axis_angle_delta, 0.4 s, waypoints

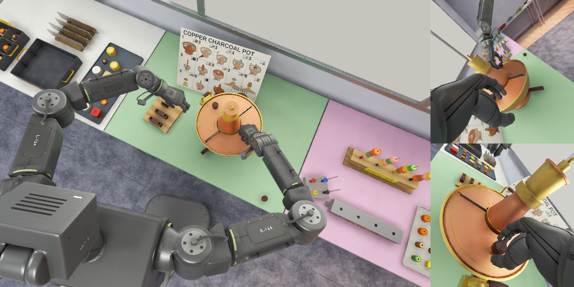R 497 -297 190, -1 -2 -100, 79 61 -2, 30, tips 13 18 104, 20 61 105, 5 61 105, -8 35 50, -18 34 45. L 543 -10 263, -1 -9 -100, 8 99 -9, 37, tips 13 -15 104, 20 -64 105, 6 -65 105, -8 -33 55, -18 -33 50. Base. Camera 173 -245 1228, 26 6 -96, 22 -98 0

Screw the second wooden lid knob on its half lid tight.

right position: 0.2 0.0 0.2; rotation: 0.02 -0.01 1.00 50.2; gripper: 3.1; thumb: 0.0 0.0 0.0; index: 0.0 0.0 0.0; middle: 0.0 0.0 0.0; ring: 0.0 -0.2 0.4; little: 0.0 0.0 0.1
left position: 0.0 0.0 0.0; gripper: 3.7; thumb: 0.0 0.0 0.0; index: 0.0 0.0 0.0; middle: 0.0 0.0 0.0; ring: 0.0 0.0 0.0; little: 0.0 0.0 0.0
base: 0.0 0.0 0.0
